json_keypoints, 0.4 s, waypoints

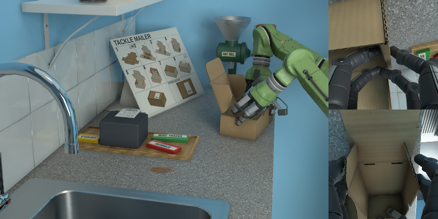R 449 -139 43, 2 29 -96, -100 5 0, 105, tips 18 -63 148, 18 58 148, -18 63 148, -18 -68 149. L 461 37 68, 67 -4 -74, 18 98 11, 9, tips 19 15 146, 18 -10 143, -18 -8 144, -18 1 139. Base. Camera 121 1423 532, 37 -88 -30, -92 -40 1
{"right": {"points": [447.1, -174.4, 158.2, 511.1, -142.5, 43.5, 386.8, -136.0, 43.5], "thumb": [18.4, -62.7, 148.2], "index": [18.4, 57.8, 148.3], "middle": [-18.4, 63.1, 147.8], "ring": [-18.4, -67.9, 148.5]}, "left": {"points": [380.6, 42.0, 156.8, 463.5, 51.8, 69.4, 458.3, 23.1, 66.2], "thumb": [18.9, 15.2, 145.9], "index": [18.4, -10.2, 143.1], "middle": [-18.4, -8.1, 143.8], "ring": [-18.4, 0.9, 139.0]}, "base": [0.0, 0.0, 0.000]}

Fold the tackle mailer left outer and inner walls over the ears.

{"right": {"points": [447.0, -173.9, 157.2, 492.6, -141.1, 42.4, 404.9, -136.5, 42.5], "thumb": [18.4, -52.0, 150.1], "index": [18.4, 44.8, 149.9], "middle": [-18.4, 39.0, 149.8], "ring": [-18.4, -45.6, 152.5]}, "left": {"points": [372.0, 65.1, 148.4, 461.7, 51.5, 69.2, 458.6, 31.8, 71.7], "thumb": [18.3, -7.8, 134.4], "index": [18.4, 16.0, 128.6], "middle": [-18.4, 16.8, 128.8], "ring": [-18.4, -14.2, 131.1]}}
